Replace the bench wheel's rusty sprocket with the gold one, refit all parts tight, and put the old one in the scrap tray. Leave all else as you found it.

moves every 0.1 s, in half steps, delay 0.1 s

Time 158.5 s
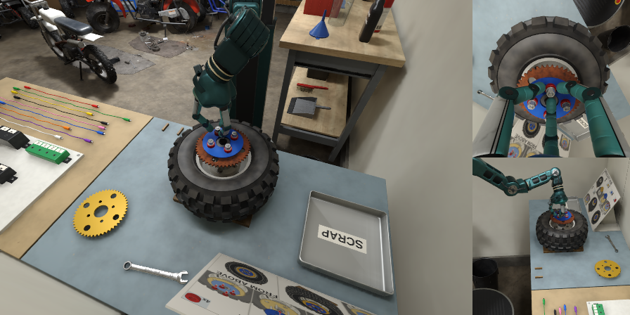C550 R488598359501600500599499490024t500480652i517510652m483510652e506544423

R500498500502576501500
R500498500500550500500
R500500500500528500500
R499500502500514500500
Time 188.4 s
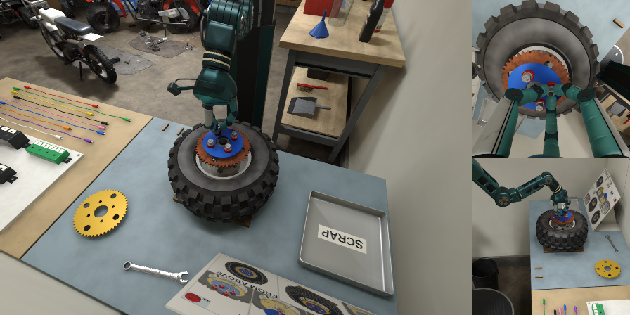C550 R488596359500600500534500594008t500487652i510506652m490506652e501557438

hold
R499484502
R497468503500502500500
R488460508500506500500
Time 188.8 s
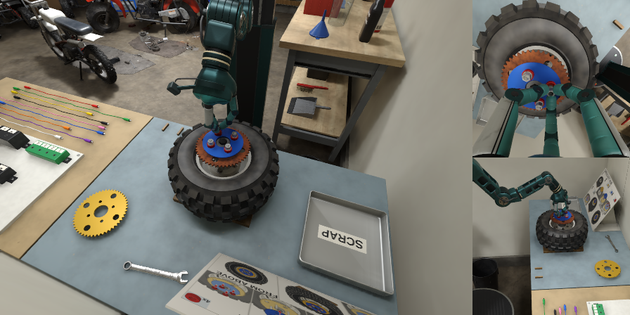C550 R488595359500600500533500594008t500487652i510506652m490506652e501557438

R474462518500512500500
R453478534500522500500
R432496549501532498500t500508496i491494495m508494495
R421502556501536498500
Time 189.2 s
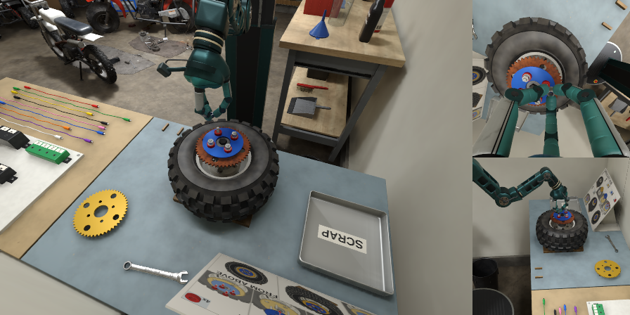C550 R482588363500600499542501591008t500487652i510506652m489506652e499557439

R421502556500538500500
R421502556502538501500
R424504556502536501500
R427506551502536501500i491493495m508494495
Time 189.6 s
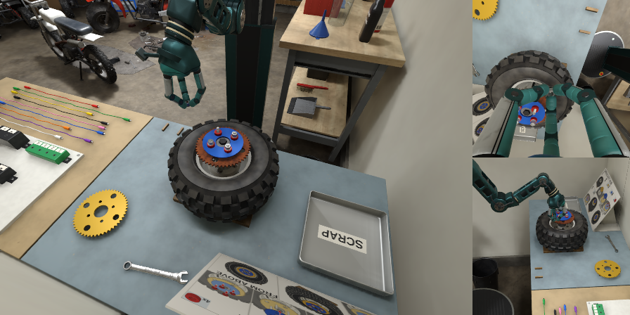C550 R465588375501600500566500575008t500487652i511506652m489506652e494560445

R432512549502538501500i491493495m508494495
R438520545502538501500i491493495m508494495
R444528539500536500500i491493495m508494496
R448542537500528500500i491493495m508494496
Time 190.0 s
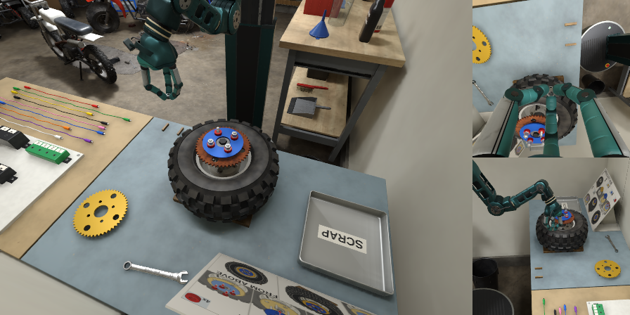C550 R449591386500600500585500553008t500487652i511506652m489506652e490561450

R452558535502522501500i491493495m508494496
R461576527i491493495m508493495
R472594521i491493495m508493495
R484604513i491493495m508493495
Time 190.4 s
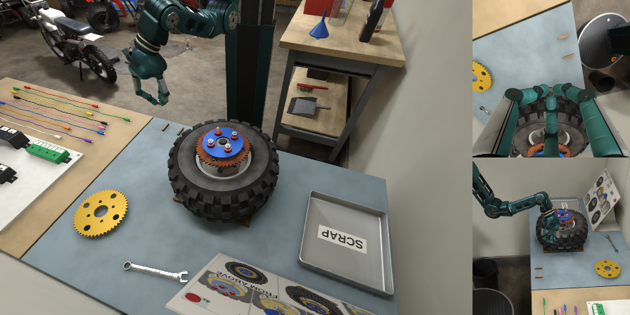C550 R439604394501600500592499538009t500487652i511506652m489506652e488563455

R493606505i491493495m508493495
R500606500499500502500i491493495m508493495
R501602498i491493494m508493495
R501588498i491493494m508493495
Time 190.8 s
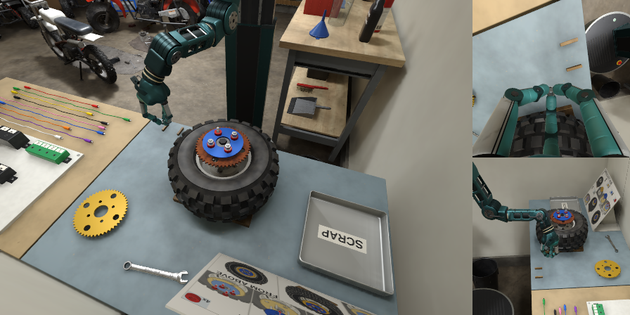C550 R436627395501600500592499538009t500487652i511506652m489506652e488564457

R501572498i491493494m508493495
R501554498i492493495m508493495
R501538498i492493495m508493495
R501530498i492493495m508493495
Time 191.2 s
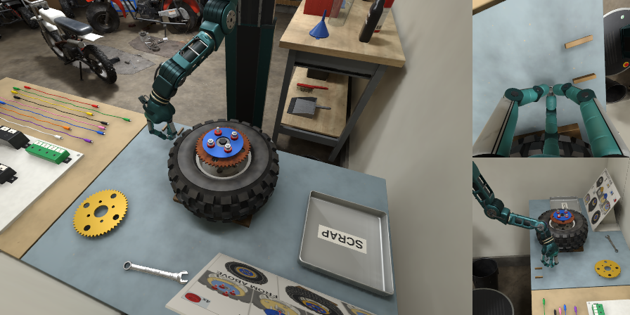C550 R437644395501600500592499538008t500487652i510506652m489506652e486562454

R501522498i492493495m508493495
R500514500i492493495m508493495
R500508500i492493495m508493495
Ri492493495m508493495
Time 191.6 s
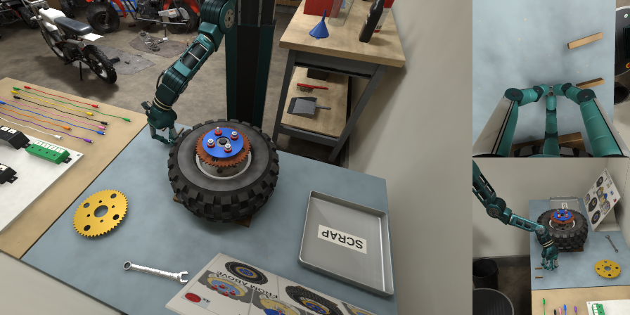C550 R437649395500600500592500538008t500487652i510506652m489506652e485561452

Ri492493495m508493495
Ri492493495m508493495
Ri492493495m508493495
Rt500506497i494494496m506494496
Rt500502499i498498499m502498499
R502502501t500499500i501500500m499500500
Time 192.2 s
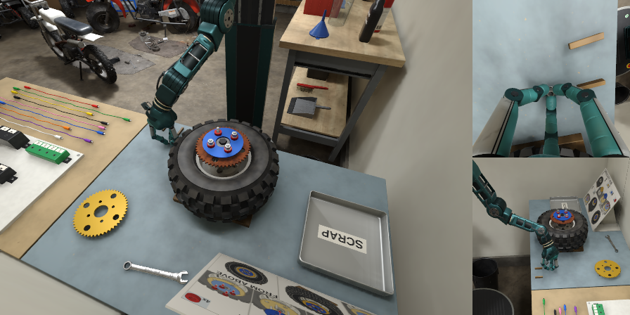C550 R437649395500600500592500538009t500487652i510506652m489506652e485561451

Rt500499500i501501500m499501500
R502498501t500498500i502501500m498501500
R500486500t500498500i502501500m498501500
R498472499t500495500i505503500m496503500
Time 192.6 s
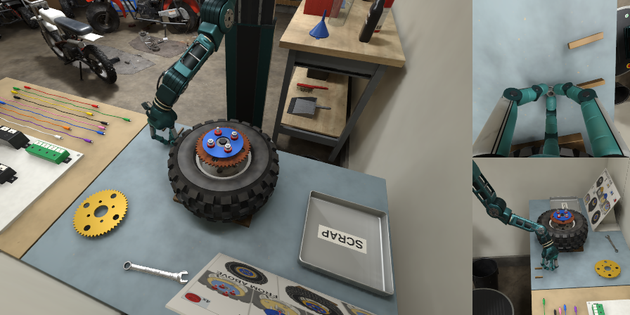C550 R437649395500600500592500538013t500485652i512507652m488507652e485561452

R500454500t500496500
R500438500m497502500
R500420500
R500406500
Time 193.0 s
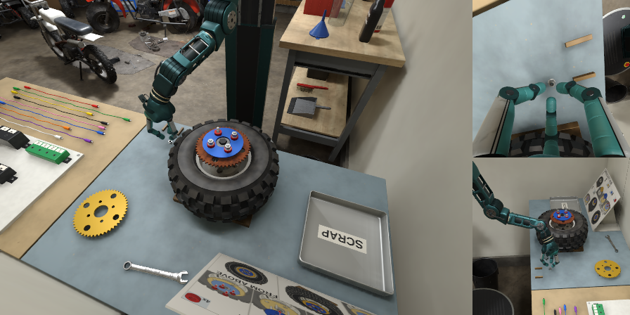C550 R437639395500600500592500538022t500480652i517510652m484509652e487563456

R500400500
R500398500
R505400497
R512402492
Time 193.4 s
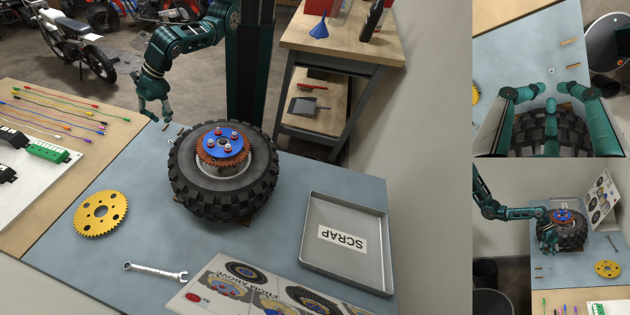C550 R437617395500600499592501538023t500480652i517510652m483510652e489565458

R526406482
R539412473501502498500
R557430464501514498500
R569448456501526498500
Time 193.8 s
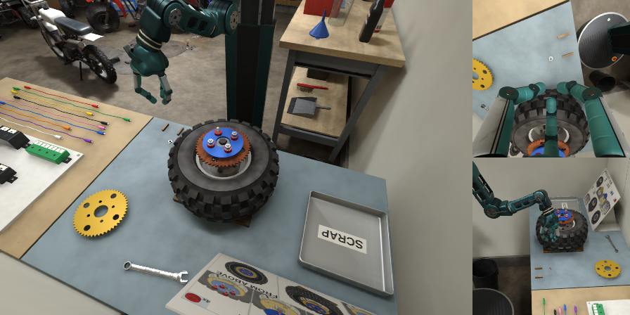C550 R442597392500600499593500538023t500480652i517510652m483510652e489563453

R578466451503530500500
R582480449503530500500
R587492448500528500500
R587498448500526500500
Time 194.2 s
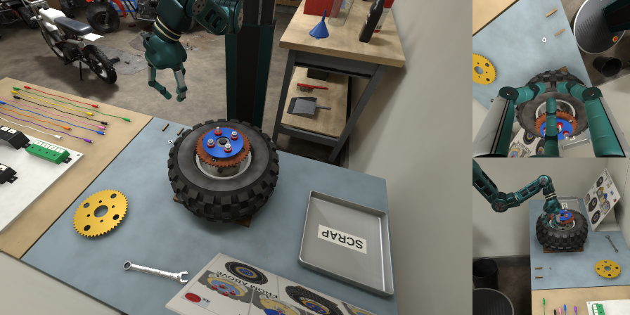C550 R459588382500600500598500518023t500480652i517510652m483510652e494558442

R587502448501524498500
R587502448500524500500
R587502448500524500500
R587500448498524499500
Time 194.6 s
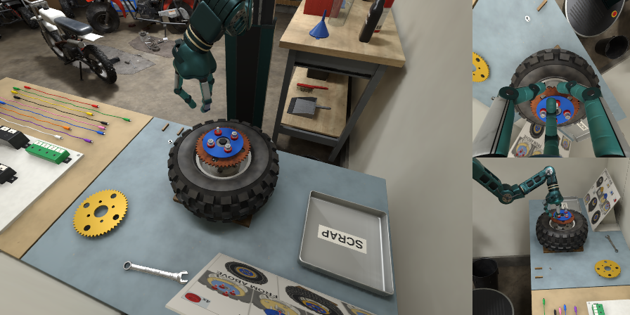C550 R479589370499600500600501498023t500480652i517510652m483510652e502552432

R580500452498522499500
R566500459501518498500
R546500474501512498500
R527500484498508499500
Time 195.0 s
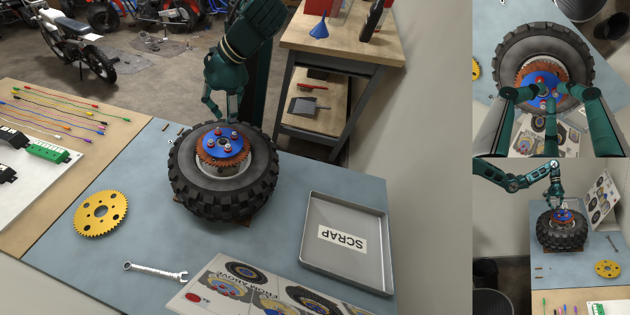C550 R496589360500600501598501482023t500480652i517510652m483510652e510542421

R513500490
R505500497
R501500498
hold
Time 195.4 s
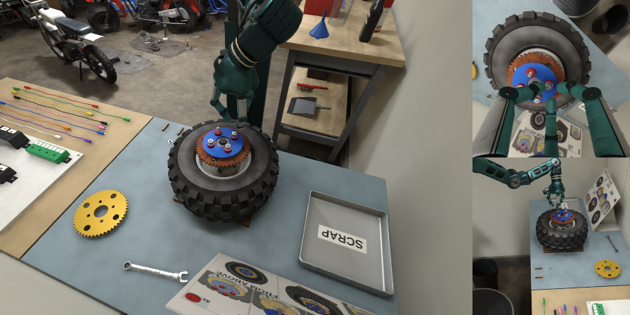C550 R500589357500600500598500478023t500480652i517510652m483510652e512539419

hold
hold
B502500500
B507500500
B509500500
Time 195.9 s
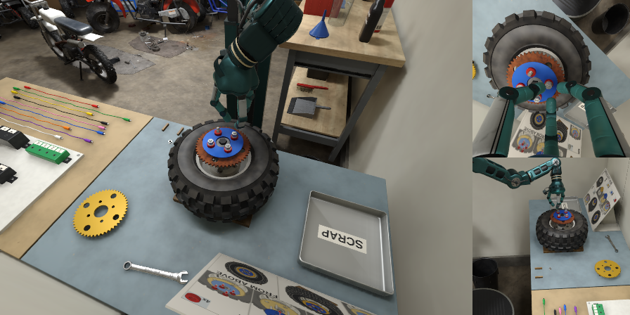C550 R500589357500600500598500478023t500480652i517510652m483510652e512539419

B506500500
hold
hold
hold
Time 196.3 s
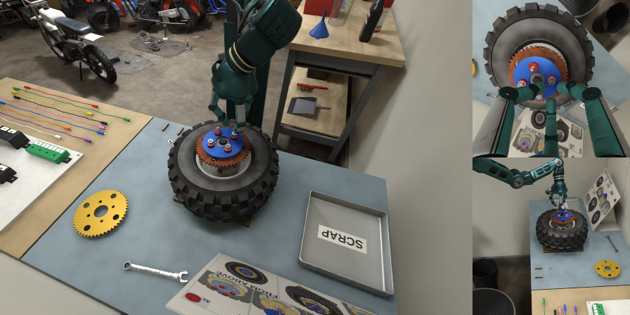C550 R499589354500600500598500478023t500480652i517510652m483510652e511539416

hold
hold
hold
hold
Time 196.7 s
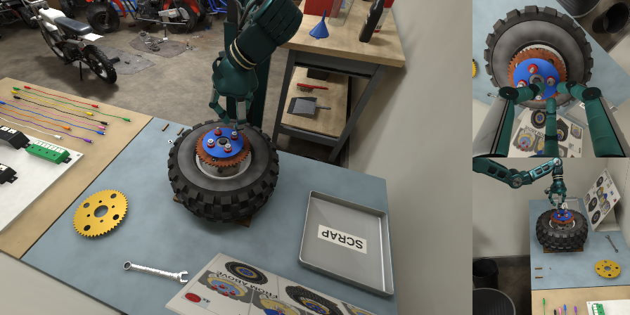C550 R499589355500600500598500478023t500480652i517510652m483510652e511539416

hold
hold
hold
hold
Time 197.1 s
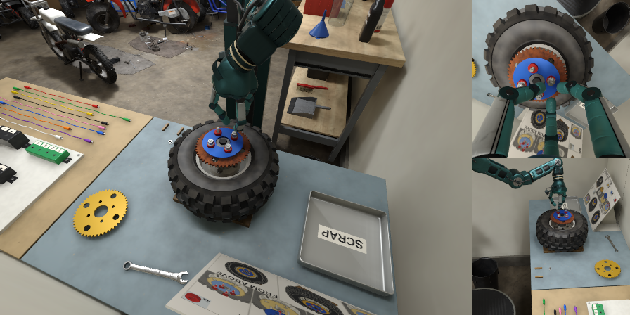C550 R499589355500600500598500478023t500480652i517510652m483510652e511539416

R500510500
R500522500500498500500
R500532500
R502534501500498500500
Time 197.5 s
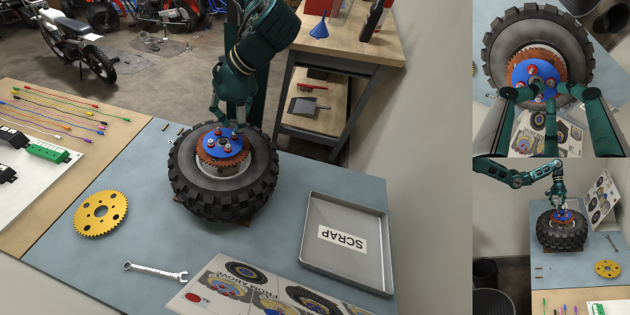C550 R499592355500600500598500479023t500480652i517510652m483510652e511539417

R500528503
R499520502500498500500
R500512500
R500506500
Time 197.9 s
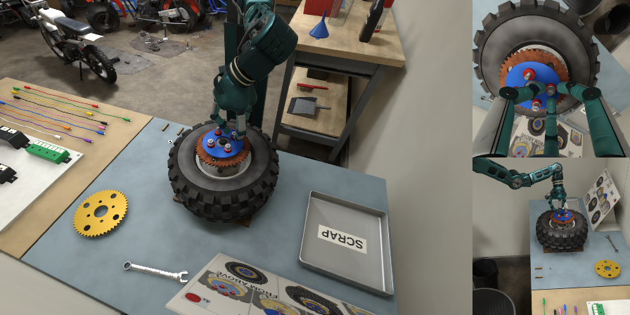C550 R499598355500600500598500480023t500480652i517510652m483510652e511540417

hold
R500500500
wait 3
R498500499500498500500t500504500i496498500m504498500
R498500499500496500500
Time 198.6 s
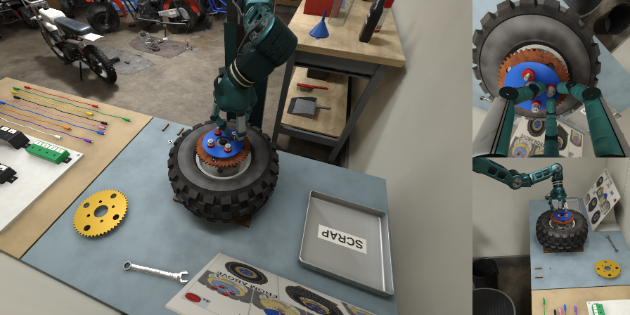C550 R500598355500600500598500480023t500480652i517510652m483510652e511540417

R499500502500496500500t500504500i496498500m504498500
R500500500500496500500t500504500i496497500m504498500
R500500500500494500500t500504500i496498500m504498500
R500500500500494500500t500504500i496497500m499500500
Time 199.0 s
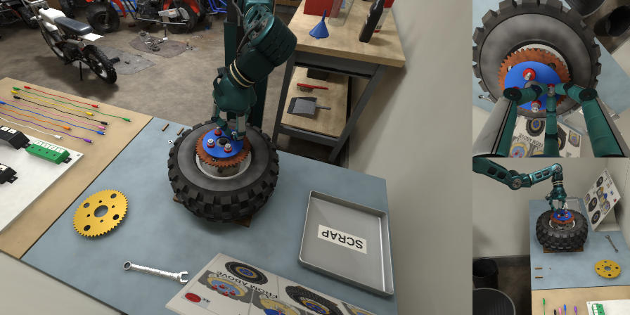C550 R499598355500600500599500483013t500485652i513507653m487508653e511540417

R500500500500488500500t500503498i495497497m505497497
R500500500500474500500t500510494i487492491m514492491
R500502500500444500500t500513492i483490488m519489488
R500500500500412500500t500512494i484491490m517490490
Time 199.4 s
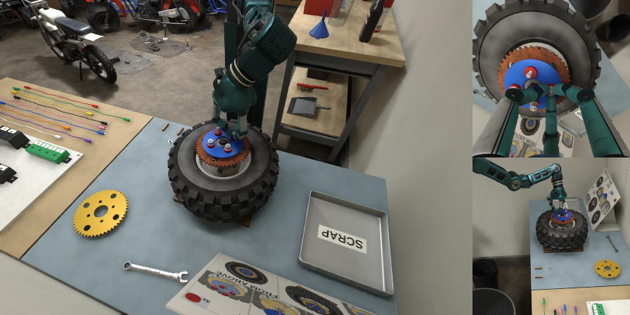C550 R499598355500600500600500495009t500487652i510506652m488507652e511543419

R502498501500398500500t500512493i483490489m517490489
R500500503498396499500t500514492i481489487m519489488
R500500503498396499500t500516491i479488486m521488486
R502498501500400500500t500517491i478488485m522487485
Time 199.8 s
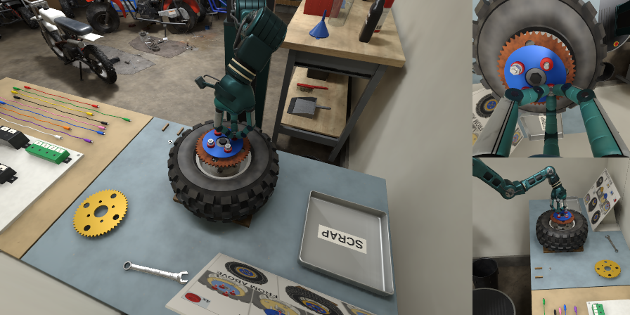C550 R499598355500600501578499562008t500488651i510506652m489506651e509553430

R500498500498424499500
R500498500498450499500t500517490
R502498501498472499500t500514492i481489487m519489487
R502500501500486500500t500512494i485491491m515491491
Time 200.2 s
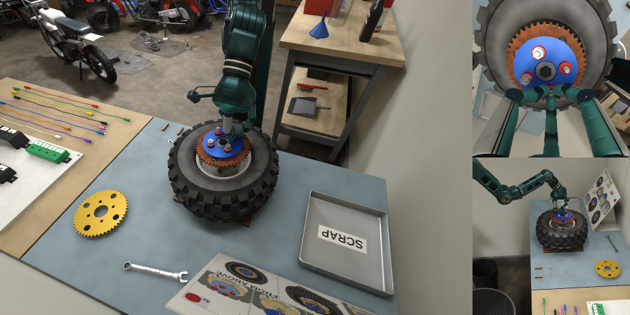C550 R499598355500600500531500595007t500488651i510506652m489506651e505557435

R502500501500494500500m515491491
hold
hold
hold
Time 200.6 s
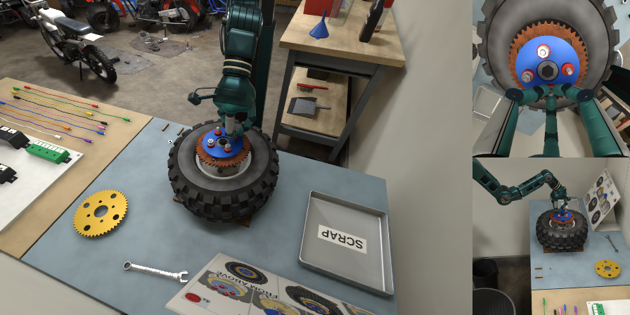C550 R499598355500600500524500597008t500488652i510506652m489506652e505557436

R502498501501504498500t500509495i488493493m512493493
R502498501501510498500t500503499i496498498m504497498
R500500500500520500500t500499500i501500500m499500500
R502500501499536502500t500499500i501501500m499501500
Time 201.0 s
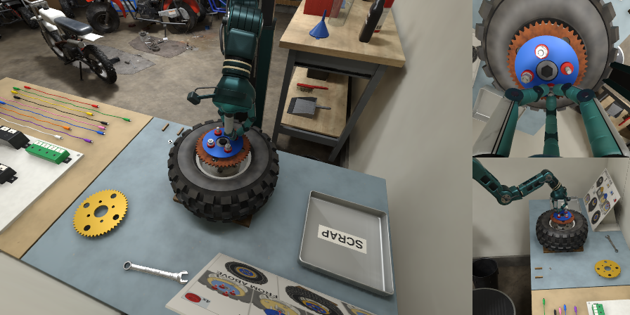C550 R499598355500600501530499595009t500487652i511506652m489507652e505557435

R502500501500566500500t500498500i501501500m499501500
R500500500502592501500t500498500i502501500m498501500
R500500500502604501500t500496499i505503500m496502500
R501500498500608500500t500496499m496502500
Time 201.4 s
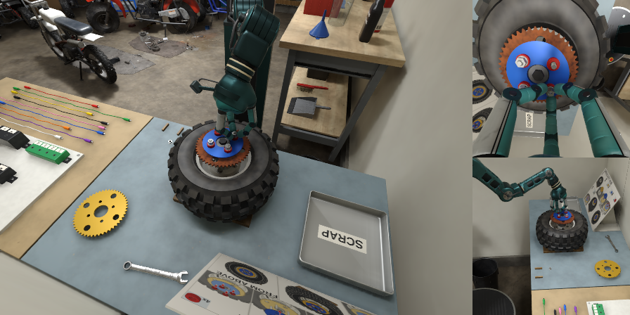C550 R499598355500600501576499565015t500483652i513507652m487508652e508554432

R501500498500608500500
R498498499500606503500t500499500
R498498499500606503500t500500501
R498498499500600500500
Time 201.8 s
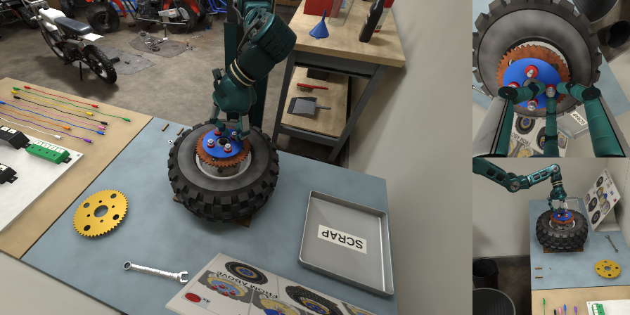C550 R499598355500600500599500489023t500480652i517510652m483510652e511544420

R498498499500578500500
R500498500502550501500m499500500
R502500501501528498500
R500500500501514498500
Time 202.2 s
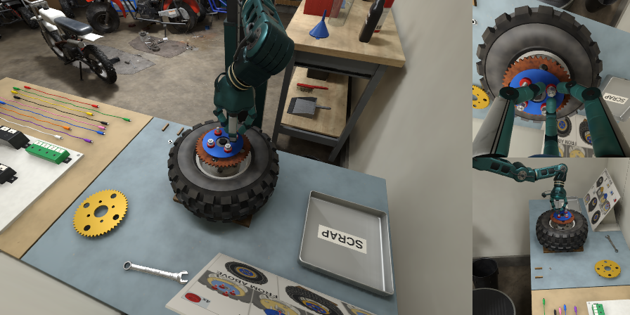C550 R499598355500600500581501441023t500480653i517510652m483510652e510530410

hold
hold
R500500500500500500500
hold
Rt500503500i498499500m502499500
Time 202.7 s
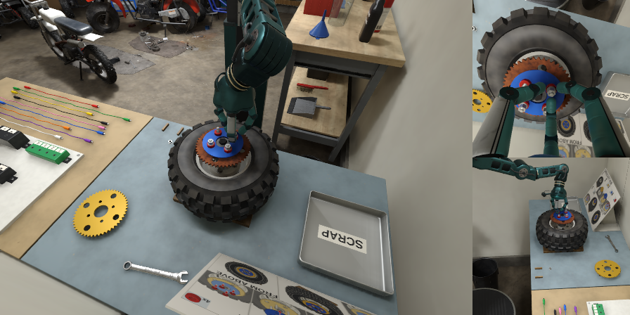C550 R499598355500600501578500438023t500480653i517510652m483510652e510526408

R500500503500498500500t500505500i496498500m504498500
R499500502500496500500t500505500i496498500
R500500500500494500500t500505500i496497500m504498500
Rt500505500i496497500m504498500
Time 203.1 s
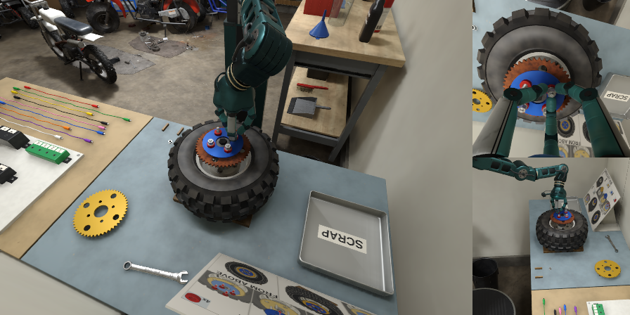C550 R499598355500600501580500440015t500485653i514508653m486508652e510527408

R500500500500496500500t500505500i495497500m504498500
R500500500498494499500t500503498i495497497m504498497
R500502500498488499500t500510494i486492491m513492492
R500502500500474500500t500517490i479488485m521488486
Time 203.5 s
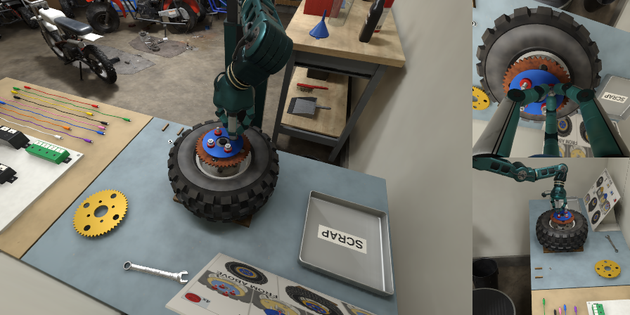C550 R499598355500600500582500443010t500488653i511507653m487507652e510529409

R501500498500440500500t500515491
R501500498500408500500t500515491
R502500501499394502500t500516491i479488486m520489487
R502500501499392502500t500518490i478487484m521488485
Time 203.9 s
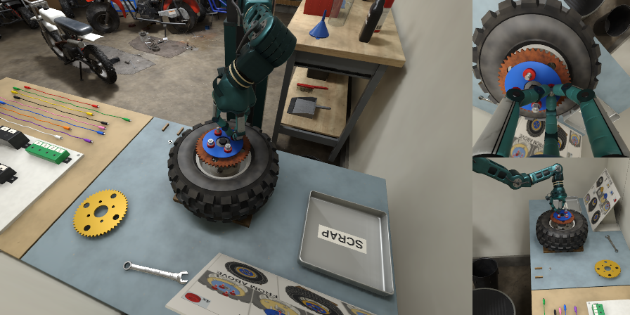C550 R499598355501600501600500492007t500489652i510506652m489506651e511540417

R502500501500390500500
R502500501498390499500
R502500501498392499500
R502500501498396499500
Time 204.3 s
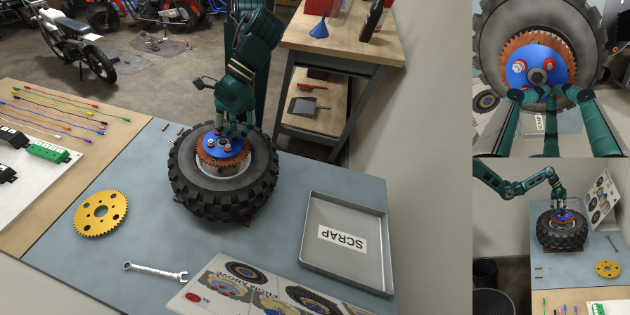C550 R499598355500600500573500568007t500489652i510506652m489506651e509553430

R502500501498420499500
R502500501498448499500
R502500501501472498500
R500500503501486498500
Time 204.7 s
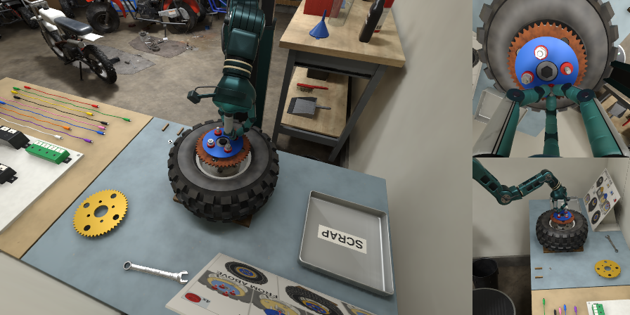C550 R499598354499600500528500596007t500489652i510506652m489506651e506557435

hold
hold
R502498504500504500500t500514493i484490490m516490490
R503498503500510500500t500505498i494497497m506497497
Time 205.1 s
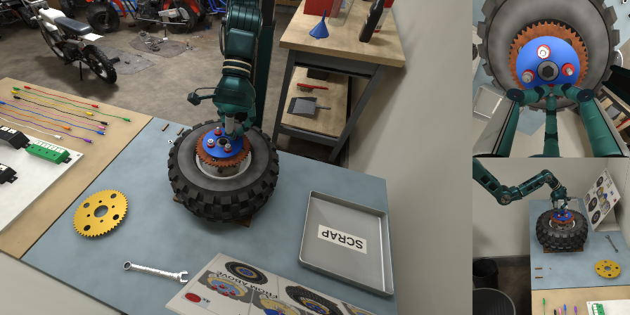C550 R499598354500600500525500597007t500489652i510506652m489506651e505557436

R502498501501520498500t500500499i501500500m499500500
R500500503501536498500t500499500m499501500
R500500503500566500500t500499500i501501500m499501500
R502500501500594500500t500499500i502501500m498501500
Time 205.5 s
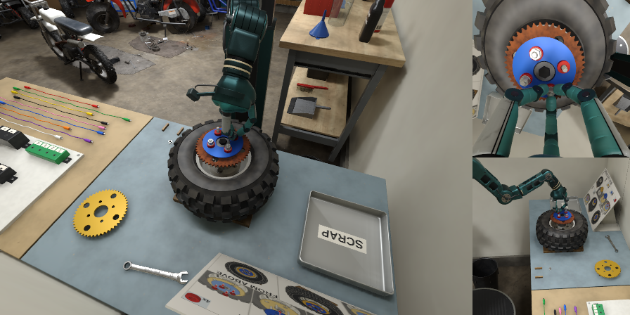C550 R499598355500600500546499589011t500486653i511506652m487507652e506556435

R502500501502604501500t500496499i505503500m496502500
R501500498502606501500t500495499m495503500
R500500497499606502500t500495499i504502500
R500498497499608502500t500498500m499501500
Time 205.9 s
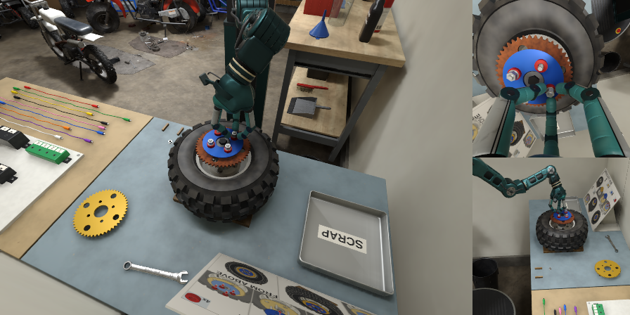C550 R499598355501600500595499530021t500481652i515509652m483510652e510550427

R501498498502608501500
R498498499502602501500
R498498499500578500500m500500501
R500498500500550500500
